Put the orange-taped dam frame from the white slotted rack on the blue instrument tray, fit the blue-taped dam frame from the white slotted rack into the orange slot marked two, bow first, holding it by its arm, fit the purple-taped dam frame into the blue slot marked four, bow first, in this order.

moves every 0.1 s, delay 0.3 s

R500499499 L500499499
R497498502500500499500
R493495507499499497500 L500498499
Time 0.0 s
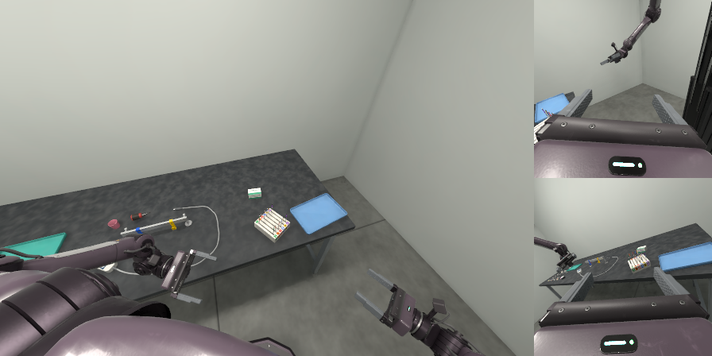C543 R571654300430507571569532565110e609591192 L449653301597507477476523406110e376579273

R487491514499498495500 L500495499
R481488520498498493460 L500493499
R475485526497498492460 L500491499
R472483531497497490460 L499488498
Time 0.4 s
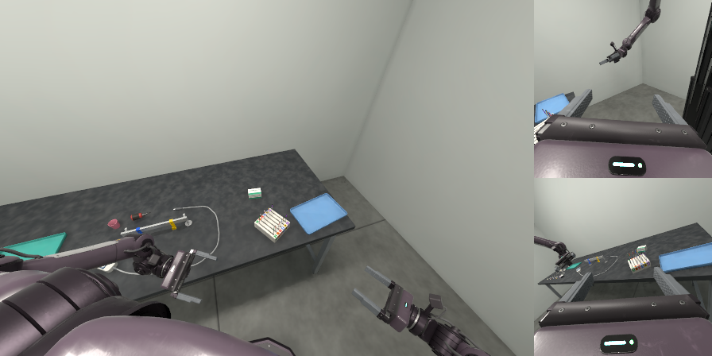C543 R569653303430510571570530565110e609591193 L449653301597507477476523406110e376579273

R470482533497497489500 L500486498
R470481534496497489460 L500486499
R470480533496497489460 L500485499
R471480533497497489460 L500483498
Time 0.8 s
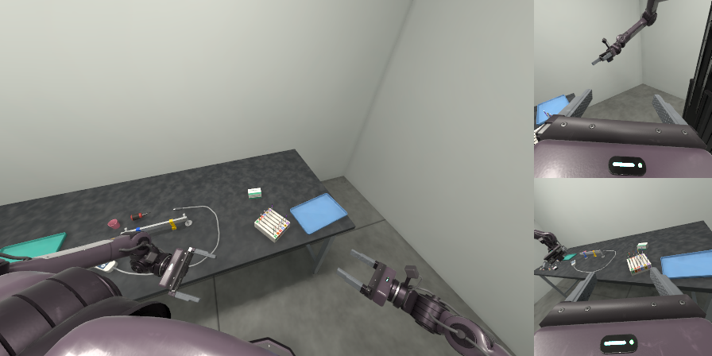C543 R558646316429522567571523567090e611591199 L449648301597507477476523406110e375576271

R471481533497497489460 L501483498e498500488
R470481533496497489469 L501482498e499502487
R471480533496497489500 L500482499
R471480533497497489500 L500483499
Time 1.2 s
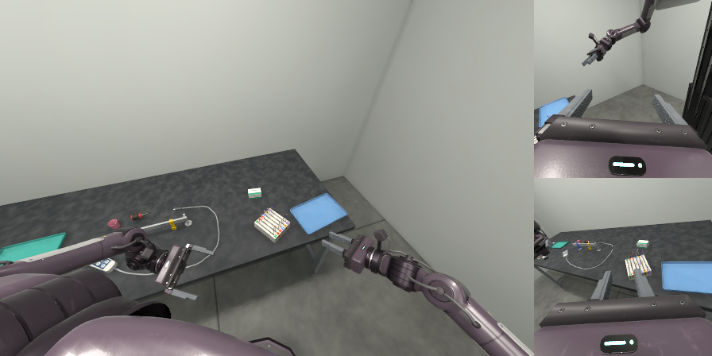C543 R546639329431535563571516569040e610595213 L449643301597507477476523406110e373574267

R472481532497497490500 L501483498
R473482531497497490500 L501484498
R477484526497497491500 L501485498
R482486520498498493500 L501486498
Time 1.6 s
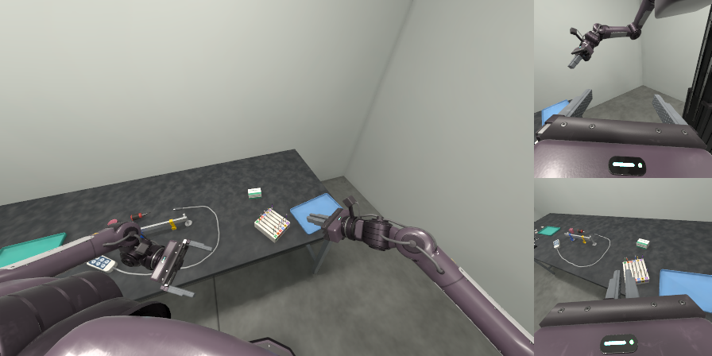C543 R531630346436551557569507572008e606598234 L449634301597507477476523406110e373574261

R488489514499499495500 L501488498
R491492510499499496500 L501490498
R494494507499499497500 L501492498
R496496504 L501494498
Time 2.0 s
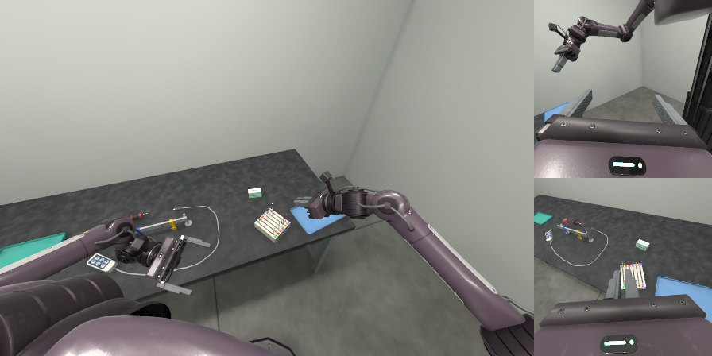C543 R521623357440561552567502574008e599593254 L450628300597507477476523406110e373574256

R497498502500500499500
hold
hold
R501499498
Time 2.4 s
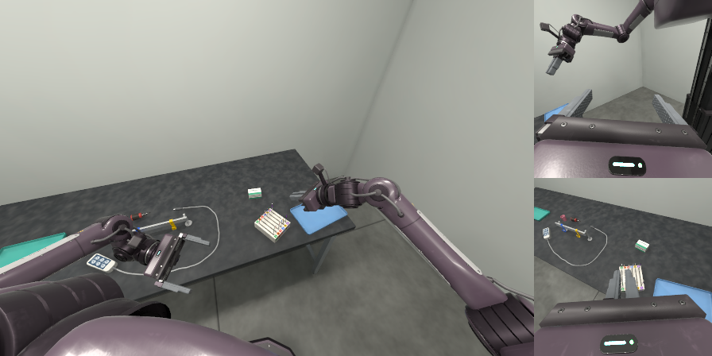C543 R519622361442564551566500575008e595590261 L450626300597507477476523406110e373574254

hold
hold
R502498497 L501498497
hold
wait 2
